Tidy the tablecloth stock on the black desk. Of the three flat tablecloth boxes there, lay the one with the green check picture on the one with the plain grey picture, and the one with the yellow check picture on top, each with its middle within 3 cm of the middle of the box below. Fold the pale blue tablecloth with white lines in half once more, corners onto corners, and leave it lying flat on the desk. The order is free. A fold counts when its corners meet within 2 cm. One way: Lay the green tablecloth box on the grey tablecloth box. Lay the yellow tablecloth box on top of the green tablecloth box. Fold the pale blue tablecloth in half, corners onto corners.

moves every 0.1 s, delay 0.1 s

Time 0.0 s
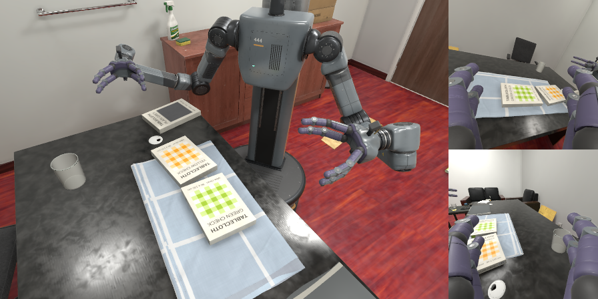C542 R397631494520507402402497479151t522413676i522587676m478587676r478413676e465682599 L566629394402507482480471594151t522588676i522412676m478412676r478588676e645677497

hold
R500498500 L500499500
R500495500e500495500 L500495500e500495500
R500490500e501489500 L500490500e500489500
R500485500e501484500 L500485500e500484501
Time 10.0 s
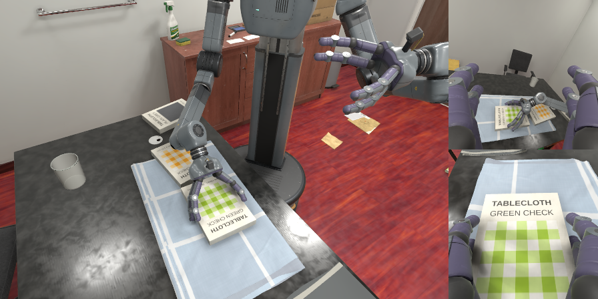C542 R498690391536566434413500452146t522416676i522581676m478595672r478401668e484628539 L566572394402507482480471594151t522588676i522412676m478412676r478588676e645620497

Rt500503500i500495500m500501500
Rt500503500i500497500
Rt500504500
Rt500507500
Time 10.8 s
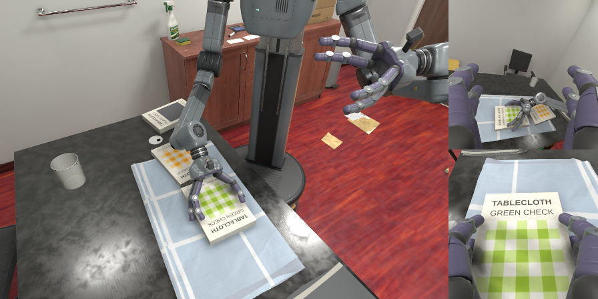C542 R498690391537566434413500451126t522422678i522567677m478593672r478402670e484628539 L566572394402507482480471594151t522588676i522412676m478412676r478588676e645620497

Rt500509502
hold
hold
Rt500501500
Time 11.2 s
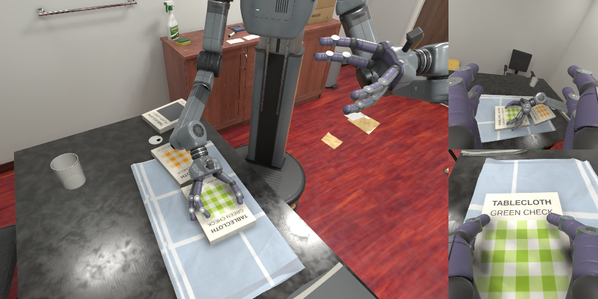C542 R498690392536566434413500451099t522432680i522550678m478591673r478405670e484628539 L566572394402507482480471594151t522588676i522412676m478412676r478588676e645620497

hold
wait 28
R500499500
R499493501
R499485502
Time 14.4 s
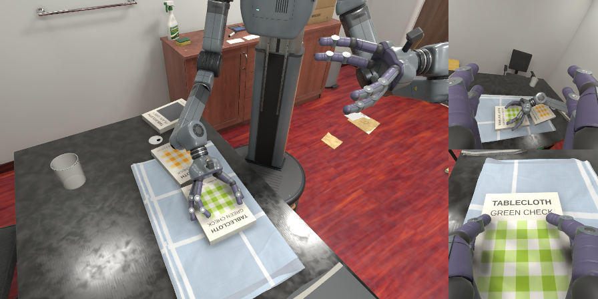C542 R498690392536566435413500451098t522433680i522550678m478591673r478405670e483628540 L566572394402507482480471594151t522588676i522412676m478412676r478588676e645620497

R498473504
R496464508e495503512
R491462518500503500500e496506522
R487467529500506500500e497509533
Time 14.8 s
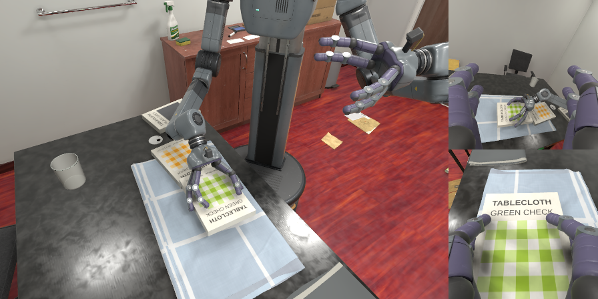C542 R495676396535566434412500453098t522433680i522550678m478591673r478405670e481630546 L566572394402507482480471594151t522588676i522412676m478412676r478588676e645620497

R482477541500510500500e500511546
R478487550500514500500e505511556
R476496556500516500500e510507561
R476499557500516500500e514503561
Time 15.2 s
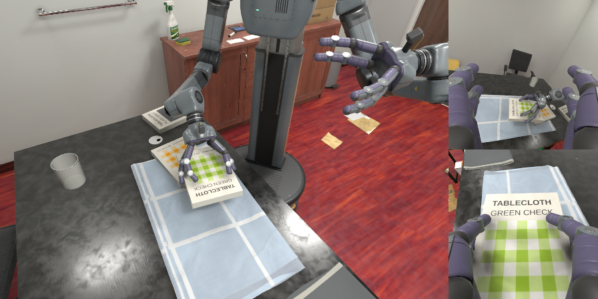C542 R486670416521566428404500471098t522433680i522550678m478591673r478405670e483635569 L566572394402507482480471594151t522588676i522412676m478412676r478588676e645620497

R475501557500516500500e516498559
R474501557500516500500e519495557
R474501557500515500500e523491555
R475501557500515500500e526487552
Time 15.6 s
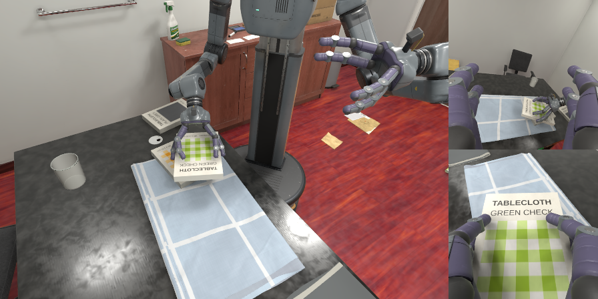C542 R474670441504566425400500494098t522433680i522550678m478591673r478405670e491632595 L566572394402507482480471594151t522588676i522412676m478412676r478588676e645620497

R475501557500516500500e529483549
R475502557501516500500e532480545
R475502557501516500500e533477541
R474502557500516501500e534474538
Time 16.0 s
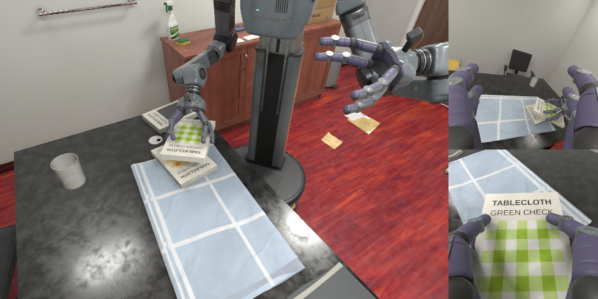C542 R462670465487566426402500518098t522433680i522550678m478591673r478405670e503624616 L566572394402507482480471594151t522588676i522412676m478412676r478588676e645620497

R474502557500516501500e535472534
R474501557500516500500
R474501557500517500500
R475502556501517501500e539471517
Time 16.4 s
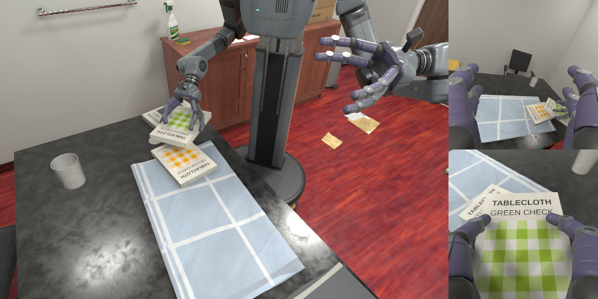C542 R450671490470566431409501540098t522433680i522550678m478591673r478405670e517611630 L566572394402507482480471594151t522588676i522412676m478412676r478588676e645620497

R475501556501516501500e546473507
R475501556500516500500e543474503
R475502556500516500500
R476503552501515501500
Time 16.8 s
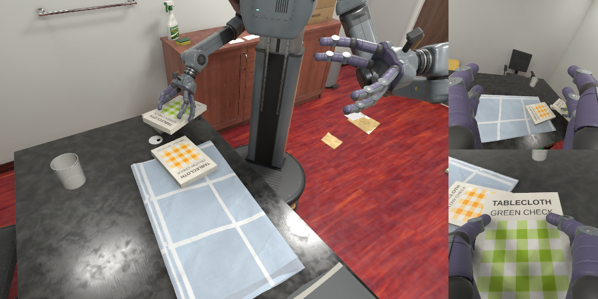C542 R438671514455566440421501561098t522433680i522550678m478590673r478405670e532599634 L566572394402507482480471594151t522588676i522412676m478412676r478588676e645620497

R480505544501514501500
R484509535500512500500
R488514527500507500500
R491518521
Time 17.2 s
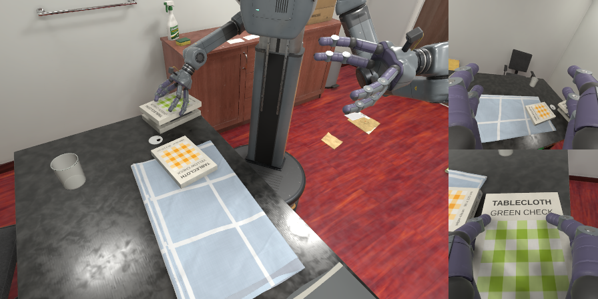C542 R430675530446566448431500573098t522433680i522550678m478590673r478405670e537594635 L566572394402507482480471594151t522588676i522412676m478412676r478588676e645620497

R493518515
R496515509
R499508503
hold
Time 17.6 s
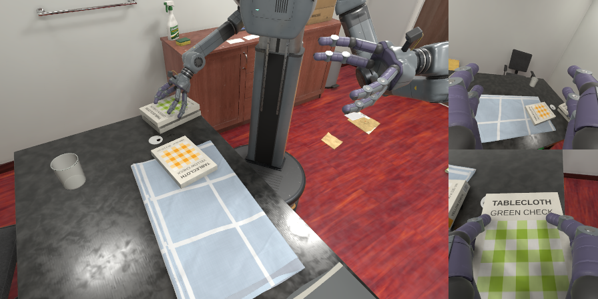C542 R428682535445566448432500573098t522433680i522550678m478591673r478405670e532594638 L566571394402507482480471594151t522588676i522412676m478412676r478588676e645620497

R501499500
hold
hold
hold
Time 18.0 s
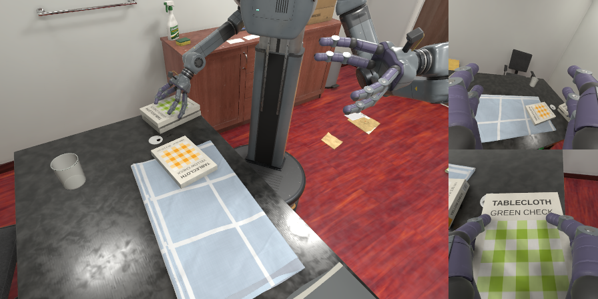C542 R428682535445566449432500573098t522433680i522550678m478591673r478405670e532594638 L566572394402507482480471594151t522588676i522412676m478412676r478588676e645620497

hold
hold
R500500500
R500502500
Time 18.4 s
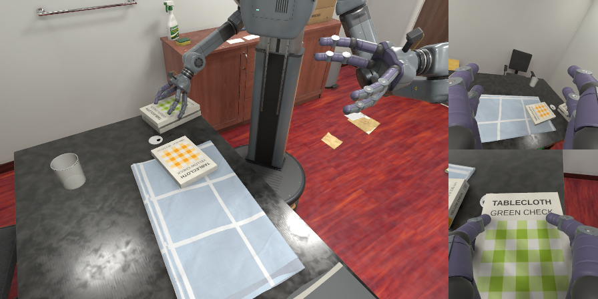C542 R428682534445566449432500573098t522433680i522550678m478590673r478405670e532594638 L566572394402507482480471594151t522588676i522412676m478412676r478588676e645620497

R500504500500501500500
R500505500
R501505500
R501505500
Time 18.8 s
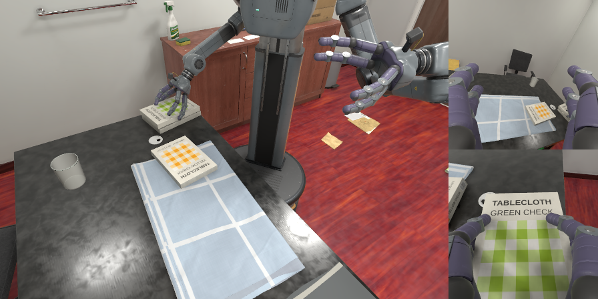C542 R428684535445566449432500573098t522433680i522550678m478590673r478405670e533595637 L566572394402507482480471594151t522588676i522412676m478412676r478588676e645620497

R500504500
R500504500
R500505501
R500500500
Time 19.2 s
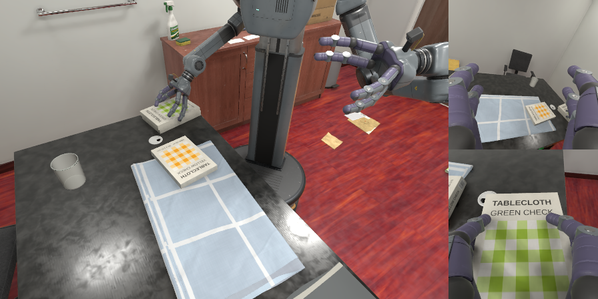C542 R428685534445566449432500573098t522433680i522550678m478591673r478405670e532596637 L566571394402507482480471594151t522588676i522412676m478412676r478588676e645620497

hold
hold
R500500501
hold
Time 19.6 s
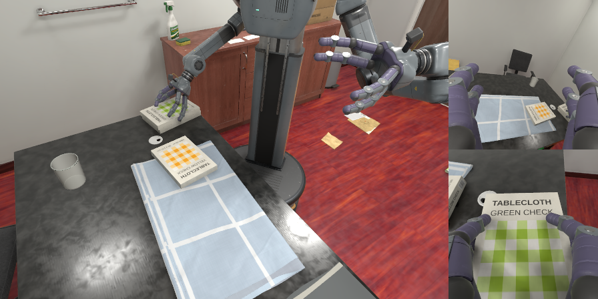C542 R428685534445566449432500573098t522433680i522550678m478590673r478405670e532596637 L566572394402507482480471594151t522588676i522412676m478412676r478588676e645620497

hold
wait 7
Rt500498500i500502501m500482506r500518507
Rt500483495i500522500m500496502r500506503
R500499500t500465485i500550490m500515492r500489494
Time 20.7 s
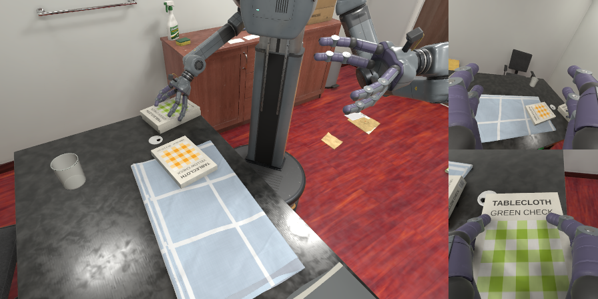C542 R428685535445566449432500573108t522428679i522555679m478591673r478404670e532596637 L566572394402507482480471594151t522588676i522412676m478412676r478588676e645620497

Rt500460479i500560480m500524486r500480488
Rt500470482i500544481m500525485r500479487
Rt500485489m500515491r500487492
Rm500505496r500496497
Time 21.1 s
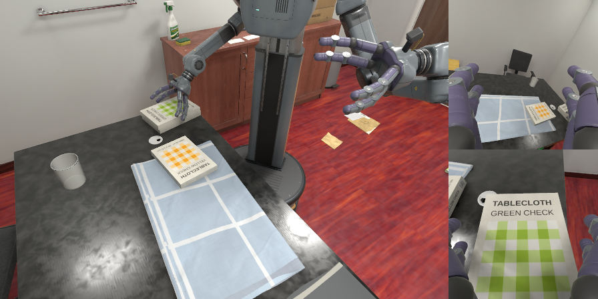C542 R428684535445566449432500573151t522387658i522613660m478616659r478384659e532595637 L566572394402507482480471594151t522588676i522412676m478412676r478588676e645620497

Rm500499500
Rm500499500
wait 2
R500493500
R500485500
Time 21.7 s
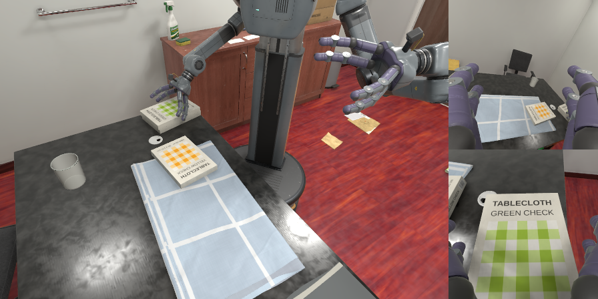C542 R428684535445566449432500573151t522385656i522615659m478615659r478385659e533595637 L566572394402507482480471594151t522588676i522412676m478412676r478588676e645620497

R501475499
R502468495501499500500
R504468486501493500500
R508475475500487500500e478496515
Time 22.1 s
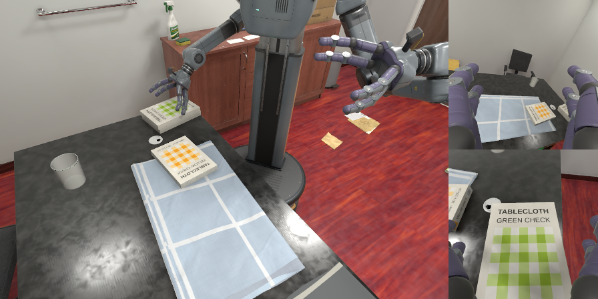C542 R429673533446566449431499572151t522385656i522615659m478615659r478385659e534592638 L566572394402507482480471594151t522588676i522412676m478412676r478588676e645620497

R511487464500480499500e469508511
R514498456501475499500e464520503
R516503451501473500500e454525500
R516505449500472500500e440524500
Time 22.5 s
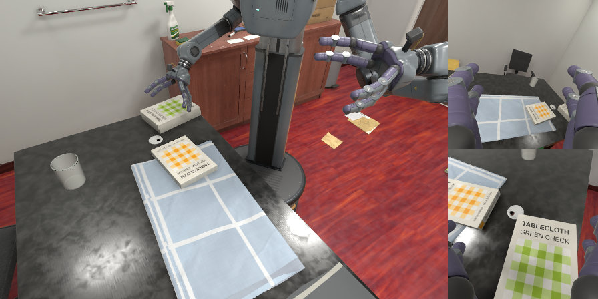C542 R435668516465567435412499547151t522385656i522615659m478615659r478385659e519599640 L566571394402507482480471594151t522588676i522412676m478412676r478588676e645620497

R516505448500472500500
R516505448500473499500
R516506448501473499500
R516506448501473499500e432521469
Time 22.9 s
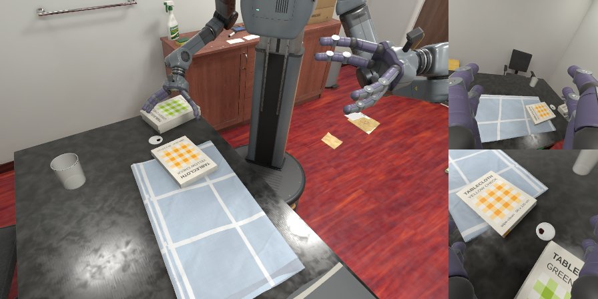C542 R444670493494568427400499507151t522385656i522615659m478615659r478385659e488608635 L566571394402507482480471594151t522588676i522412676m478412676r478588676e645620497

R516505450501474499500e441521462
R516504451500475500500e447519456
R514504455500476500500e454516453
R513504458501478499500e456510452
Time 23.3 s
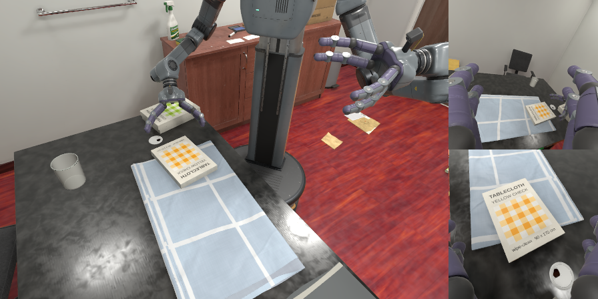C542 R453673471522568431405499468151t522385656i522615659m478615659r478385659e465617616 L566572394402507481480471594151t522588676i522412676m478412676r478588676e645620497

R512504461501480499500e464507452
R510503466500483500500e476508455
R509502473500487500500
R507501482500491500500
